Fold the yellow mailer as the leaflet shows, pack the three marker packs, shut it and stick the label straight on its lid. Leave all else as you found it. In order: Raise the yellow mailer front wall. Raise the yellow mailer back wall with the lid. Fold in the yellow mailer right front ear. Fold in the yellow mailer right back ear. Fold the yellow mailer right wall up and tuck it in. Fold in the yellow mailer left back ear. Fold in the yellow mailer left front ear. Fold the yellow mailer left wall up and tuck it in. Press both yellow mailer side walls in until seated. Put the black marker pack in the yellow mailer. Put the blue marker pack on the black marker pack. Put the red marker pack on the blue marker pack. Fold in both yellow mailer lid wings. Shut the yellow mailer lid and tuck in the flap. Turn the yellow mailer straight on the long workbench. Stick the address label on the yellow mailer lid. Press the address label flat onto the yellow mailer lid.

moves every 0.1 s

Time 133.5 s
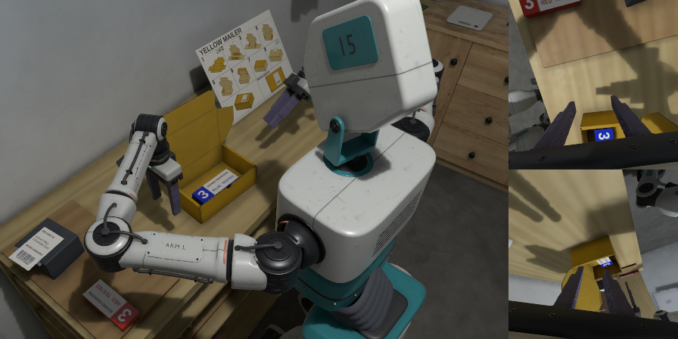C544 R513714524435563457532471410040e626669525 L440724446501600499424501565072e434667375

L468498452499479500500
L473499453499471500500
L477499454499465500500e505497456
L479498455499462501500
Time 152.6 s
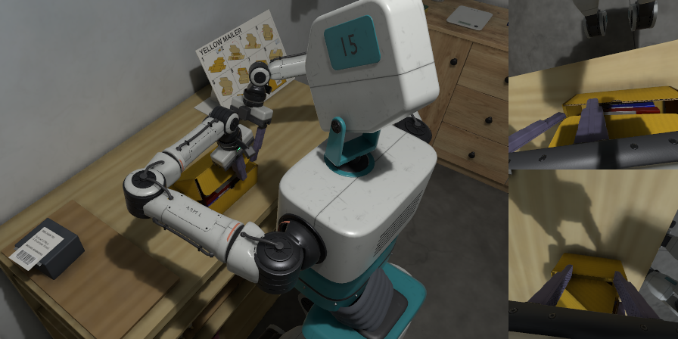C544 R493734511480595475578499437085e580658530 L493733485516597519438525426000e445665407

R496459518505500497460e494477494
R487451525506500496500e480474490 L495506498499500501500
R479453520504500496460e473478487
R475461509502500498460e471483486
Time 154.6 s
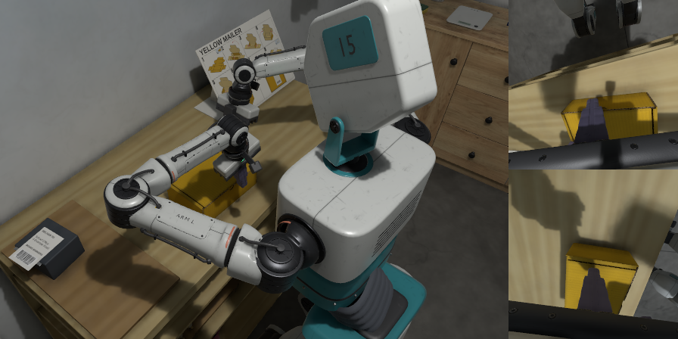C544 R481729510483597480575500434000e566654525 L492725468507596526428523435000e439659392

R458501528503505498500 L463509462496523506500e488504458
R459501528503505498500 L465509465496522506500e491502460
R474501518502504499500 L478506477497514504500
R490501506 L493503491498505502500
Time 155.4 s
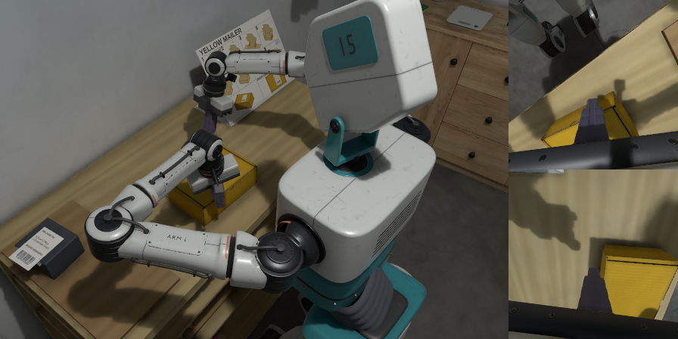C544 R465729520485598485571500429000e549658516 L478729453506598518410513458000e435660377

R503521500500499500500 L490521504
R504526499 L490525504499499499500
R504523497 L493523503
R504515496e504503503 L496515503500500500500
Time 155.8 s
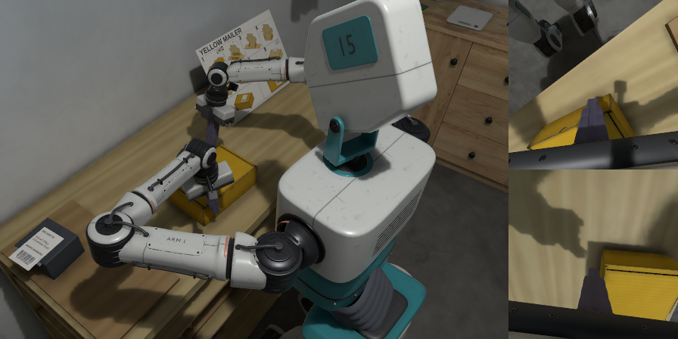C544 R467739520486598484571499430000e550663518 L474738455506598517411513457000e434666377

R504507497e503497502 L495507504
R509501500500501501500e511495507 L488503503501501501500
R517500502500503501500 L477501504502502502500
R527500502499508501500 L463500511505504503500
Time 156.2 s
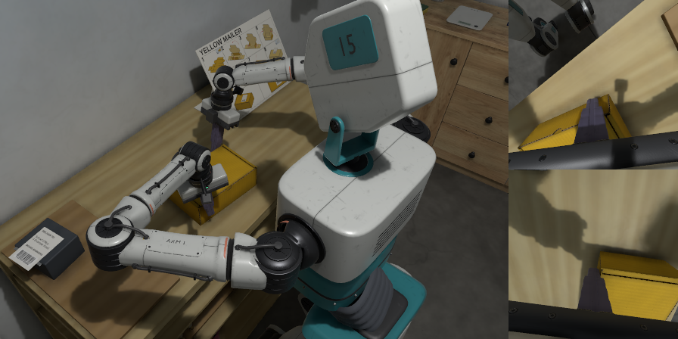C544 R471741519484598485570500428000e555661521 L468740456505598519410513459000e434667376

R534500499497513502500 L454500518508507505500
R536500492496515502500 L452500524509509506500e499503492
R534500487496515502500 L455501528508508507500e500501500
R530500479496514502500 L459501534508508508500e501501511
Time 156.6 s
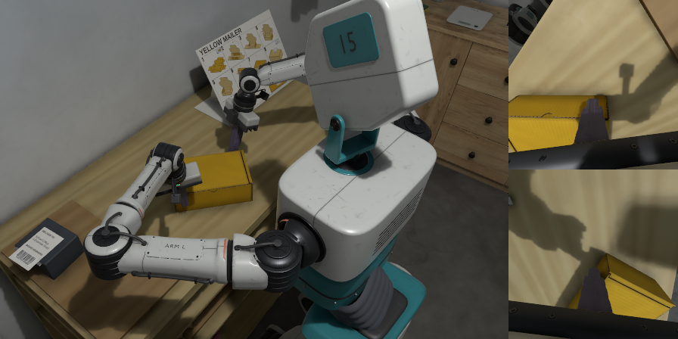C544 R486740517477596485553500415000e574657528 L448740466501595530405510471000e434668373

R526501473496514502500e530492505 L464501539508508508500
R519499468495515502500e520490502 L469500545508507508500
R514500465495515502500e514493501 L475501548508507508500
R506501462495515502500e503493499 L484501552508507509500
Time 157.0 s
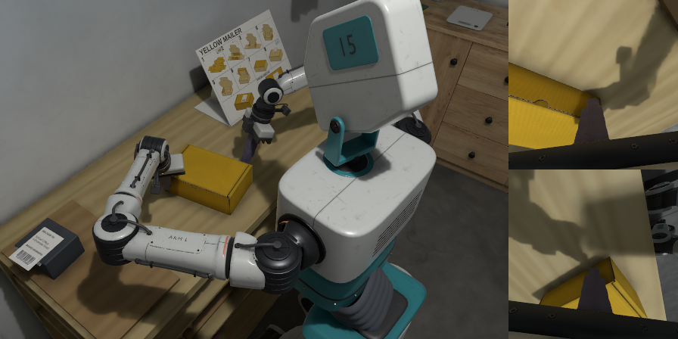C544 R495741503470594486533496406000e584654530 L434741485494591541401501483000e435670383

R499500461494514501500e492492497 L491501552508507509500
R494500467496509501500 L497500544506504506500
R494500477 L501499532
R499495489 L500494517
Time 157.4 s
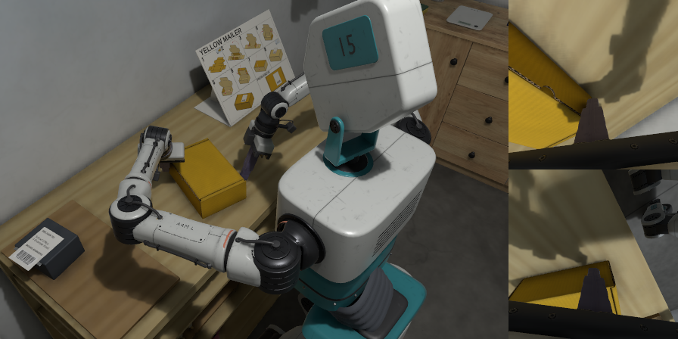C544 R493741490466593486519492402000e580651528 L432741503490587548401494490000e439673397

R505486499499500500500 L495487504
R511471506 L491471497
R514459509 L489458492500500501540
R505467514499503501500e520490499 L480461472499502508540
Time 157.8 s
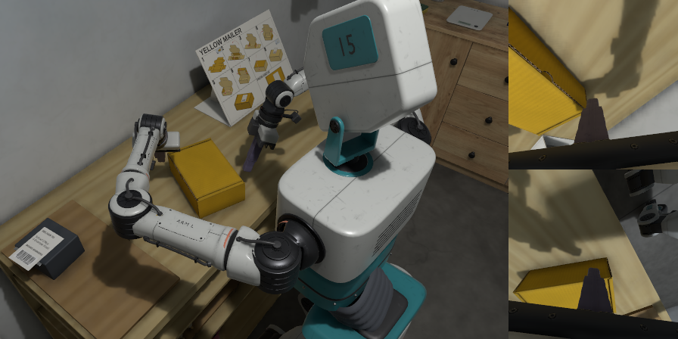C544 R497729491466593485519491402000e587647528 L428729503489587548401493490000e439668396

R492483519497506503500e511498500 L470474450497504516540
R484492521496507505500e507505502 L465481438497504519540
R483494522496507505500e505507503 L465481437497504520540
R485494521496507505500e504506502 L465480436496505520540
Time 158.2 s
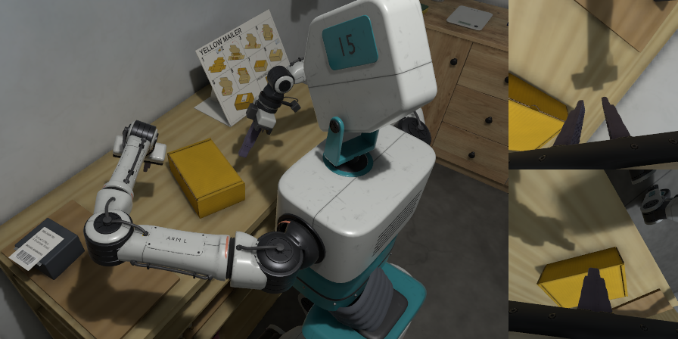C544 R492723500459590484510487401000e591648529 L414719479469583547406466496043e434661372

R487495518497506504500e502504501 L465482437496505520536
R489496515497505504500 L466486438496504520500
R491496513498504503500 L467491438496504519500
R494497509499503502500 L467496439496504519500
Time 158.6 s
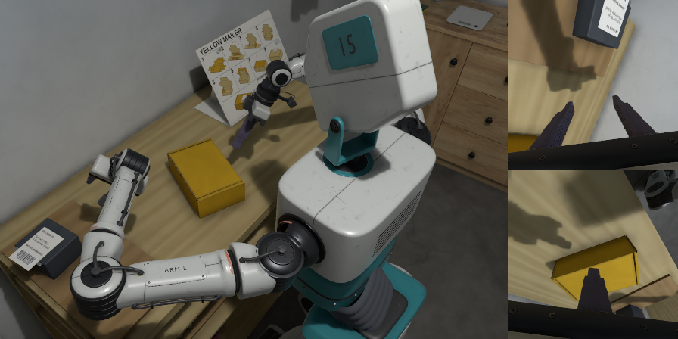C544 R487721507453587483503483402000e592650529 L399712452448572545420440505079e437662346

R496498505499502502500 L468500441497504519500
R498499503 L468503441497504519500
R499500501500501500500 L469503441497504519500
R499500500 L469503442497503519500
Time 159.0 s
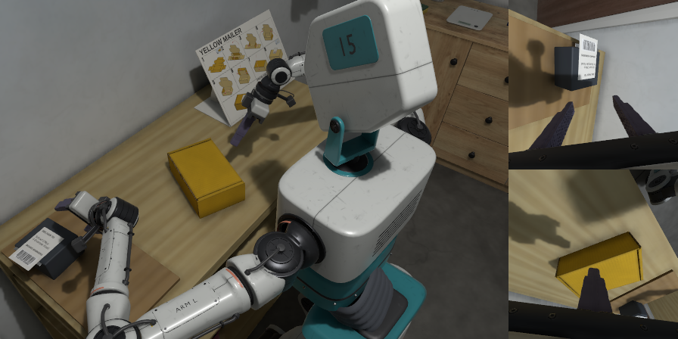C544 R486721508451586483501482402000e592651530 L385712426432557547441420512079e449669321

L469503442497503519500
L469502442497504519500e538509464
L471501444497504518500e536509471
L482501464498502511500
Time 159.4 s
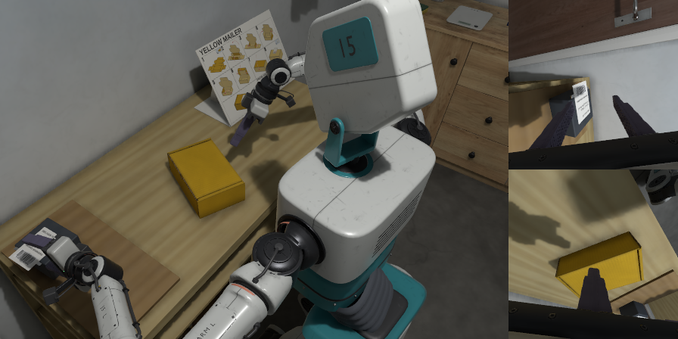C544 R486721508451586484501482402000e592651530 L372713400421538549467408519079e464673305

L494500488500501504500
hold
L500500500
hold
hold
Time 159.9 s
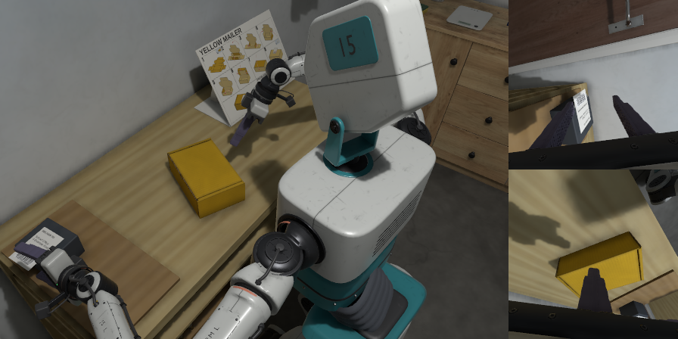C544 R486721508451586484501482402000e592651530 L371713397420535549471406519079e466673304

L498510500502499503460
L496520500504500507460
L495524500505501509460
L495524500505501509500
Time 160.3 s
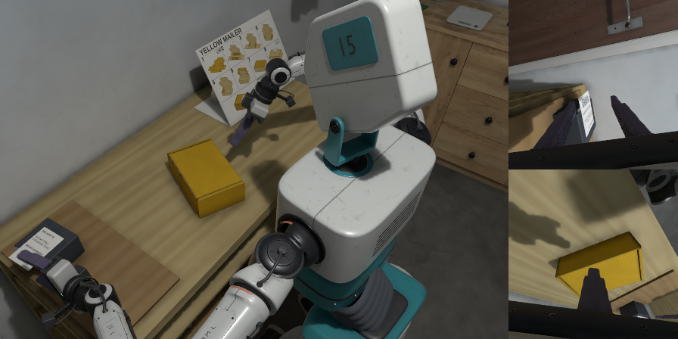C544 R486721508451586484501482402000e592651530 L369721397418526551479403515061e465676305

L496523500505501508469
L496521501505501507500
L491514506504501505500
L484507512
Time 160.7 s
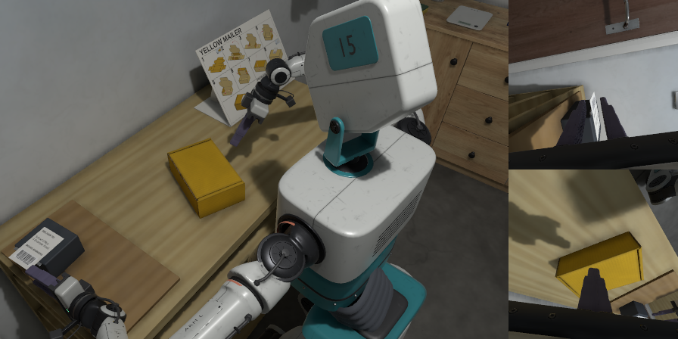C544 R486721508451586484501482402000e592651530 L366729398416513553489401508030e456674313

L478504515e477491527
Re500500500 L476504515e480498524
L478504514e486502521
L483504511e490503517
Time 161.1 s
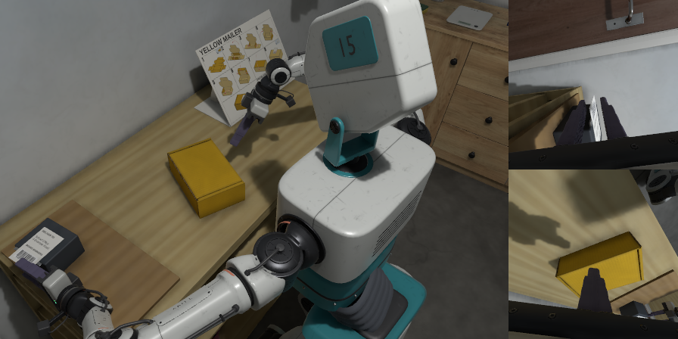C544 R486721508451586484501482402000e592651530 L357731404417513554489401508030e447672323

L490501507e495502508
hold
hold
L500499499500500500470
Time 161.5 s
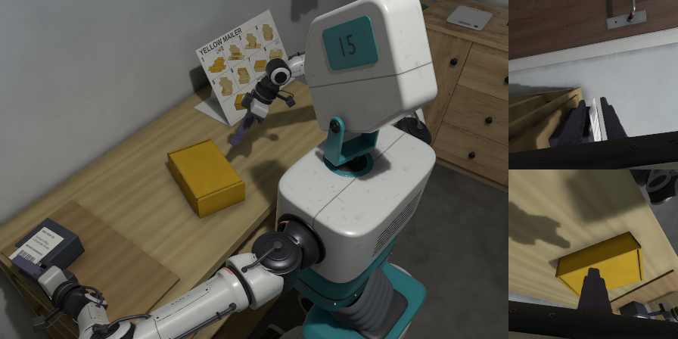C544 R486721508451586484501482402000e592651530 L354731406416513553489401508030e446673326

hold
hold
hold
hold
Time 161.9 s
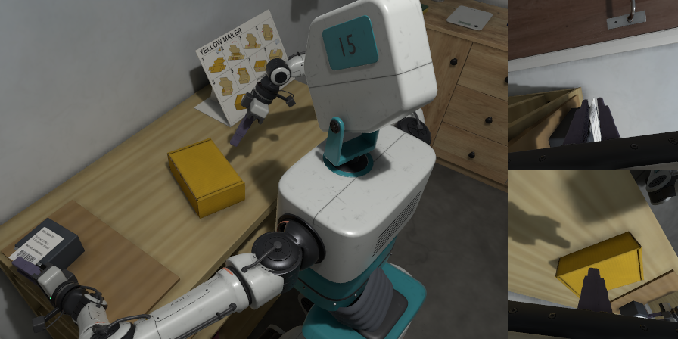C544 R486721508451586484501482402000e592650530 L354731406417513553489401508007e446673325

hold
hold
hold
L495495492
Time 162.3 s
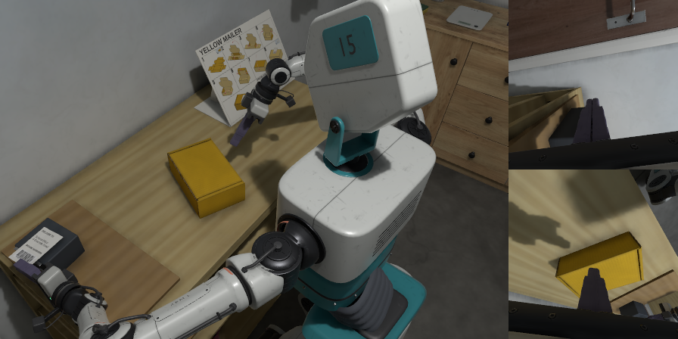C544 R486721508451586484501482402000e592650530 L354731406417513553489401508000e446673325

L489487483
L485477476
L486471477499501501500
L503474493497502503500
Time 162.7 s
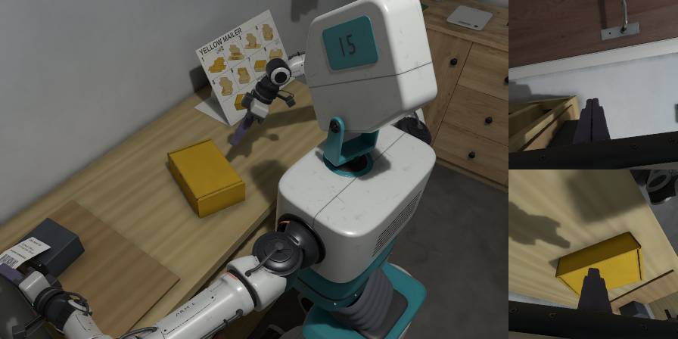C544 R486721508451586484501482402000e592651530 L349722397417513554490401509000e451672318

L524481514496504506500
L539486530494505508500
L547491538493506509500
L551492542493507510500
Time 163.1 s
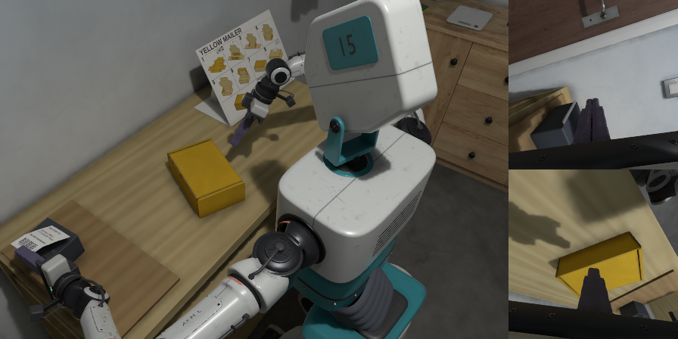C544 R486721508451586484501482402000e592651530 L364716408419510558501402518000e455672314

L551492543493507510500
L551492542492507510500
L551492542492507510500
L551492542493507510500
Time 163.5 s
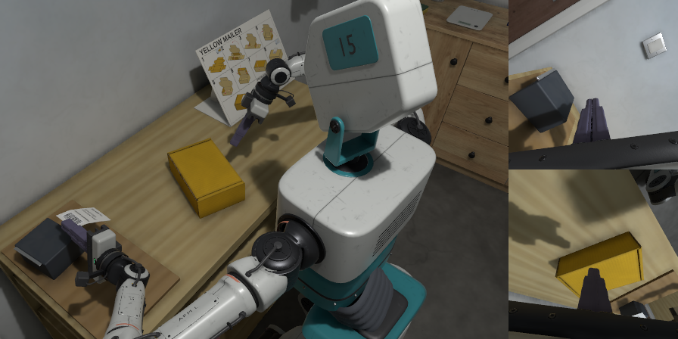C544 R486721508451586484501482402000e592650530 L386712426425505565518406528000e451672318

L550493541493507509500
L550494541493507509500
R501500499 L550495541493507509500
L549495540493506509500
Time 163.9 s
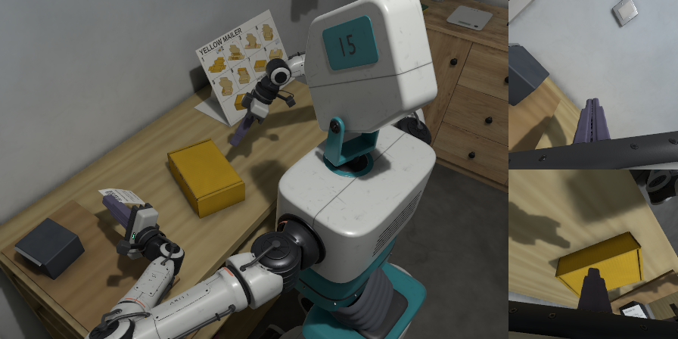C544 R486721508451586484501482402000e592650530 L408709444431503572534413535000e443674329

L549496539493506509500e479501545
L548497539493507509500e482501551
R500500499 L548497539493507509500e485502553
L548497539493506509500
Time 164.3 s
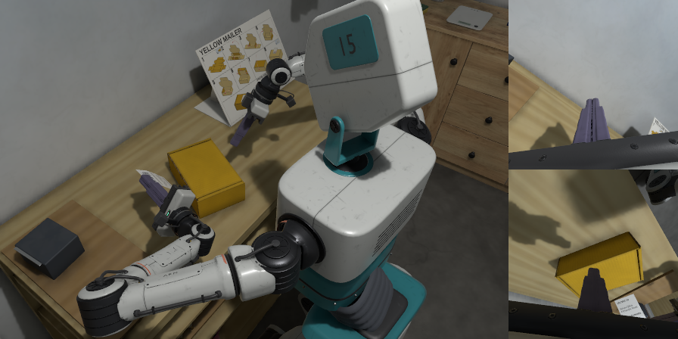C544 R486721508451586484501482402000e592650530 L430708461438502578549423541000e435674351

R501500499 L548497539493506509500
L548498539493506509500e498505560
R501500499 L548497539493506509500e503501562
L549496539493507509500e509500560
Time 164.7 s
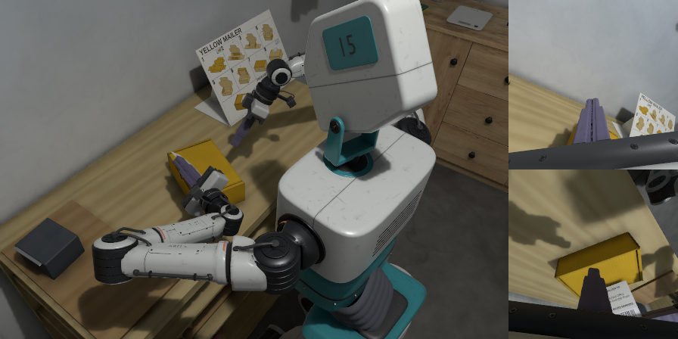C544 R486721508451586484501482402000e593650530 L451707478445502583562435544000e435677378

L546496536494506508500e511499553
L528499521496504505500e509499532
L509500507e503499509
L500500500e499500498
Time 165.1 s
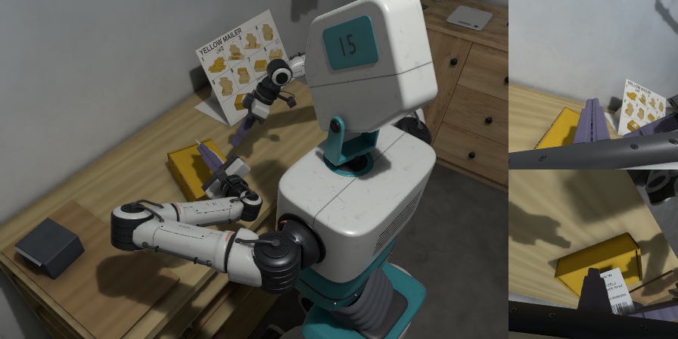C544 R486721508451586484501482402000e593650530 L464706488449503586570443543000e438677393

hold
L500502500
L499512499
R498500498 L498523497
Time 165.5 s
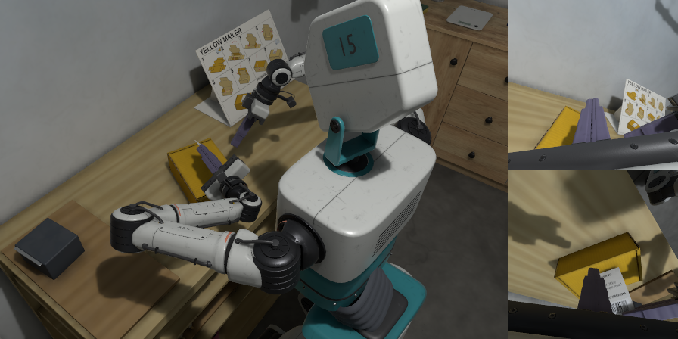C544 R486721508451586484501482402000e593650530 L463708488450503586570443543000e438678392

R489501490 L493525495
R478502481 L488522493
R473502477e469494495 L487521492
R474503479e469493493 L490522494
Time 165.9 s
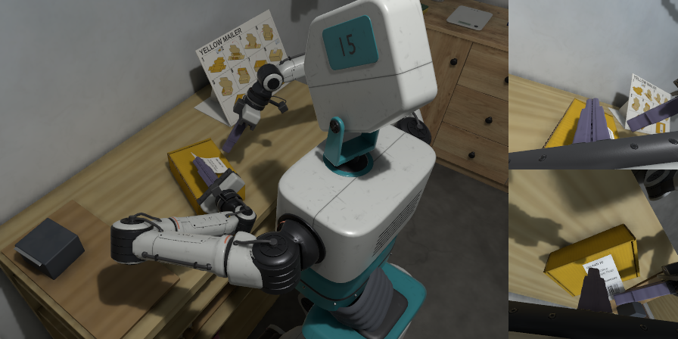C544 R479722501452586484501482402000e583649528 L459718485450503586570443543000e438683388

R478506483 L493521496
R483511487 L496518498e501506500
R489516492 L498514498
R495519497 L499510499500500500514
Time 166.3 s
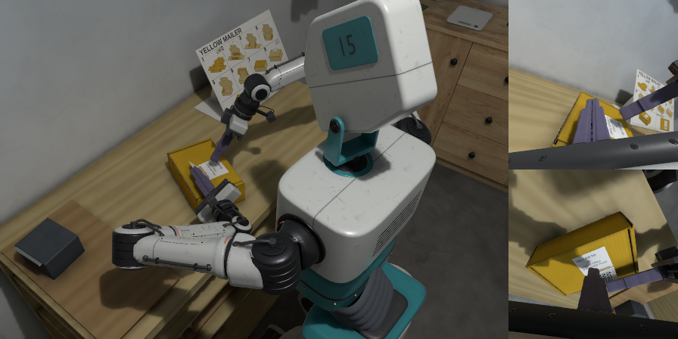C544 R471726495452586484501482402000e573649526 L457725484450503586570443542000e438686388

R497520498 L499508499
R498518499
R499512500 L499505500498499500500
L500505499
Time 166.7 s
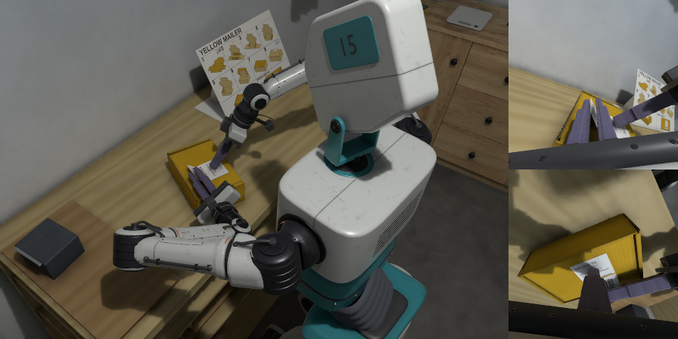C544 R470732494451586484501482402000e572652526 L457727484449503586570443543014e438687388

L504501496
L508501489e499508490
L515501477e500517481
R499505502 L517498467e500521471
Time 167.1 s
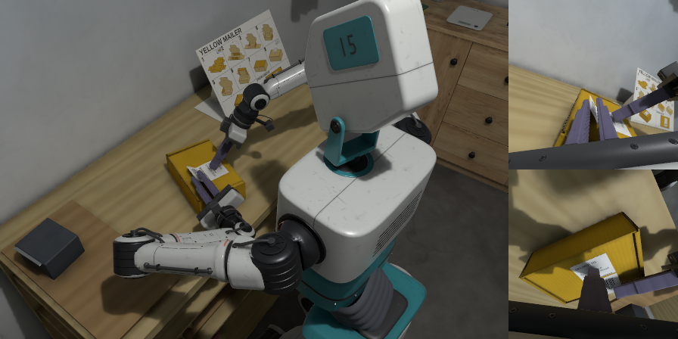C544 R470732494451585483501482402000e572652526 L461727479449504586570443544014e438691384

R497497500 L504492465e496507464
R492489497 L487488466500500500540e493492454
R476488487 L473488468501500500540e494485440
R464495480 L468490470501500500540e500484436
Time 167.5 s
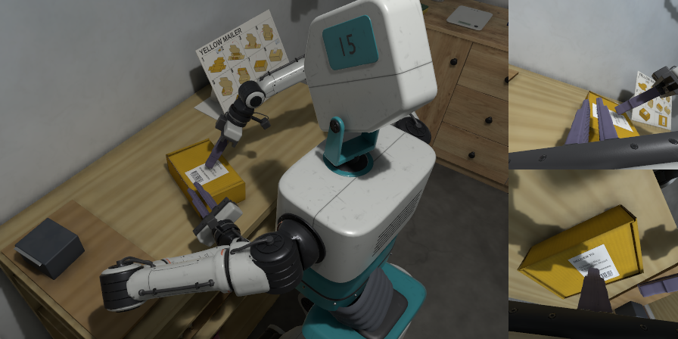C544 R465729492451586484501482402000e567651524 L457723464449504586570443544014e436690363

R470509483 L478494481500500500540
R484518491 L492498494500500500527
R495514498
R499506500
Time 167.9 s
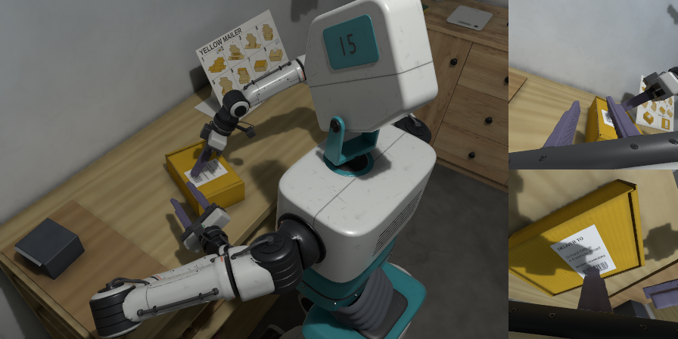C544 R456732487451586484501482402000e557653521 L451722459449504586570443543054e437687353

hold
hold
hold
L500500500
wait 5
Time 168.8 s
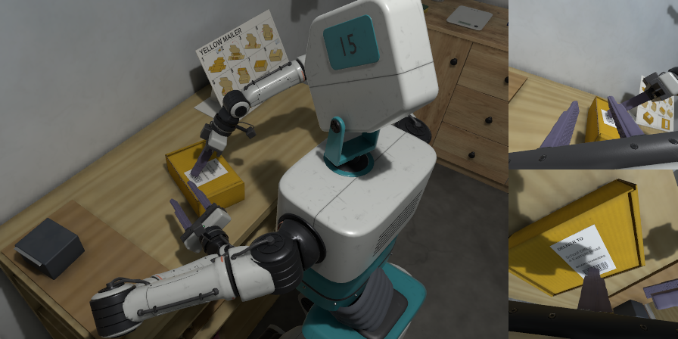C544 R456732487451586484501482402000e557653521 L451722459449504586570443544060e437687353

L498501501
hold
hold
hold
R505489502500500499540e507491501 L498500500
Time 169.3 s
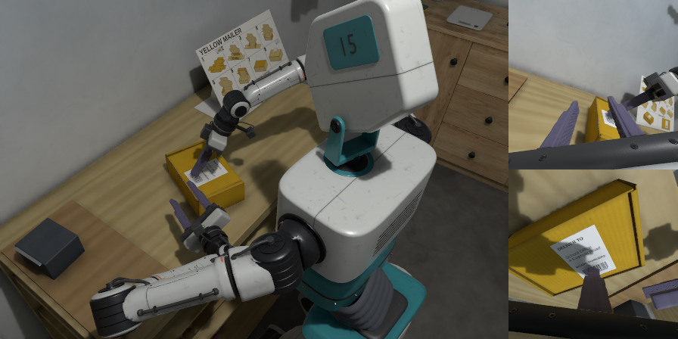C544 R456732487451586484501482402000e557653521 L451722459449504586570443543060e437687353

R510473505500500499540e514485503 L496499499
R519467511500500501540e526484508 L491495498
R529474516500500500540e534488511 L485493497
R533479519500500500540e536492511 L481493496
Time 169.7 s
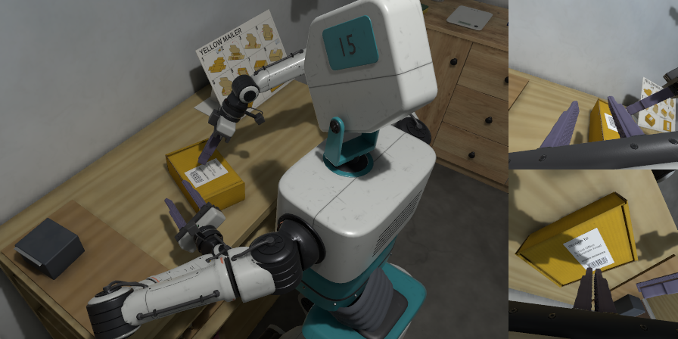C544 R464721491451586484501482402016e568647524 L447720458449504586570443543060e437684349

R533480519499499500540e539493510 L480492495
R534480520500499499522e539496509 L480491495
R535481520500500499500e539499507 L481492496
R534481519e539498504 L480492496
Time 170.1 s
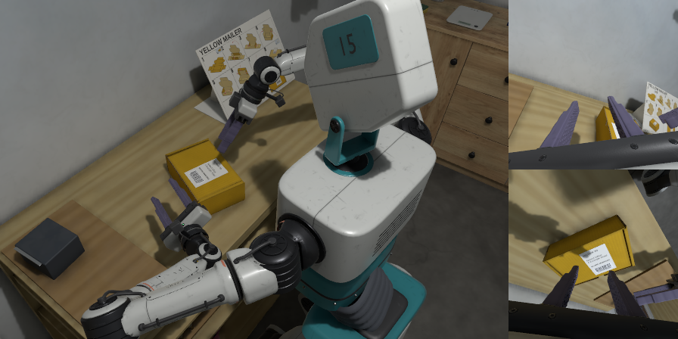C544 R479712500451586484501482402060e585645527 L438716456449504586570443543060e439679340

R532482517 L481492496
R520489511 L489495497
hold
hold
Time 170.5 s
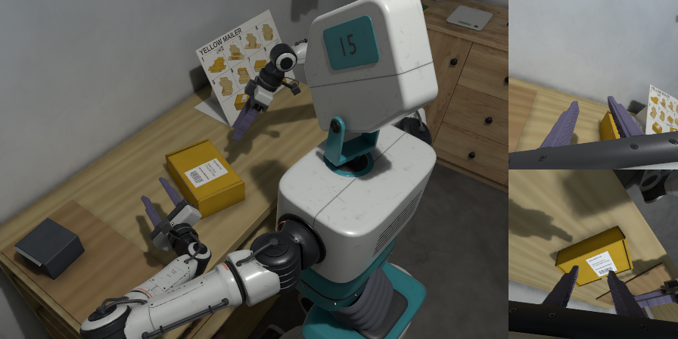C544 R488707505451586484501482402060e595645528 L433714455449504586570443543060e441677336

hold
L500500500
hold
R500500500
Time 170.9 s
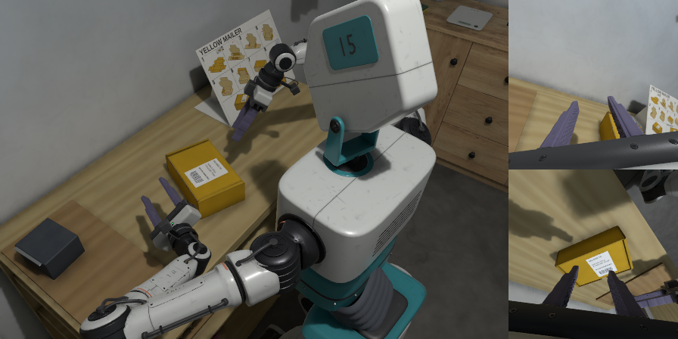C544 R488707505451586484501482402060e595645528 L433714455449504586570443543060e440677336

hold
hold
hold
hold
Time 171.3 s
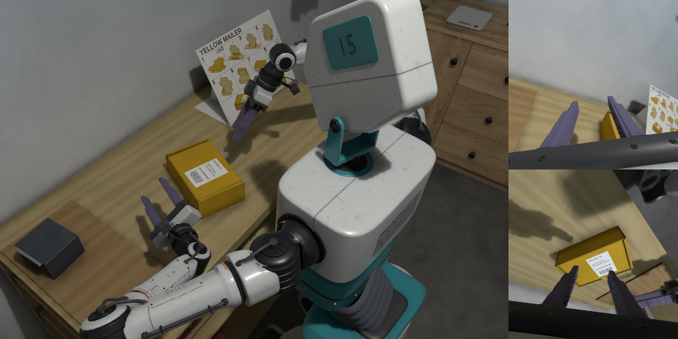C544 R488707505451586484501482402060e595645528 L433714455449504586570443544060e440677336

done
